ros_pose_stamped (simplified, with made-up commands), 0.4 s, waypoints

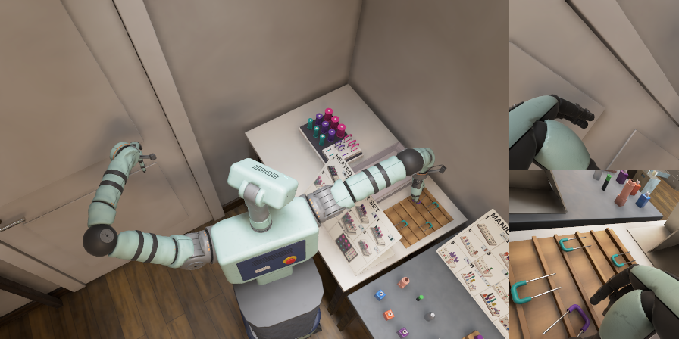R 75 -703 52, -3 -33 -94, -63 74 -24, 29, tips 13 11 104, 13 68 105, 6 37 62. L 441 330 413, 0 0 -100, -100 0 0, 81, tips 13 10 103, 18 -89 104, 3 -90 105. Base. Camera -431 72 1617, 49 -9 -87, -32 -95 -8
right_pose: {position: {x: 0.0748, y: -0.7032, z: 0.0521}, orientation: {x: 0.329, y: -0.929, z: 0.154, w: 0.073}}
right_gripper: {position: 0.0285}
right_thumb: {thumb_x: 0.0131, thumb_y: 0.0112, thumb_z: 0.1039}
right_index: {index_x: 0.0127, index_y: 0.0677, index_z: 0.1050}
right_middle: {middle_x: 0.0056, middle_y: 0.0369, middle_z: 0.0621}
left_pose: {position: {x: 0.4409, y: 0.3297, z: 0.4135}, orientation: {x: -0.707, y: 0.707, z: 0.002, w: 0.002}}
left_gripper: {position: 0.0806}
left_thumb: {thumb_x: 0.0127, thumb_y: 0.0104, thumb_z: 0.1033}
left_index: {index_x: 0.0178, index_y: -0.0891, index_z: 0.1042}
left_middle: {middle_x: 0.0034, middle_y: -0.0896, middle_z: 0.1052}
base: {forward: 0.0000, left: 0.0000, turn_left: 0.000}

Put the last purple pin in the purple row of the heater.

right_pose: {position: {x: 0.0740, y: -0.6989, z: 0.0493}, orientation: {x: 0.536, y: -0.830, z: 0.131, w: 0.082}}
right_gripper: {position: 0.0281}
right_thumb: {thumb_x: 0.0128, thumb_y: 0.0110, thumb_z: 0.1040}
right_index: {index_x: 0.0127, index_y: 0.0679, index_z: 0.1050}
right_middle: {middle_x: 0.0056, middle_y: 0.0369, middle_z: 0.0622}
left_pose: {position: {x: 0.4407, y: 0.3297, z: 0.4135}, orientation: {x: -0.707, y: 0.707, z: 0.001, w: 0.001}}
